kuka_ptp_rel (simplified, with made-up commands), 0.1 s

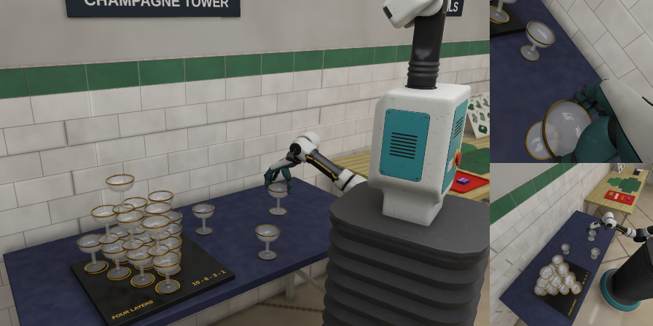R joints 16 8 101 9 -80 -1, 521 -267 201, 0 0 -100, 100 5 0, 79, tips 15 2 125, 21 96 126, 4 96 125, -12 93 122, -28 94 108. Torso joints 441. Base. Camera -253 1005 825, 56 -76 -33, -81 -59 0

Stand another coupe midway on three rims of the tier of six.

PTP_REL {A1 2.74, A2 0.13, A3 0.50, A4 2.54, A5 -3.43, A6 -2.88}
GRIP(64.1)
SET_index({index_x 1.0, index_y 0.2, index_z -0.2})
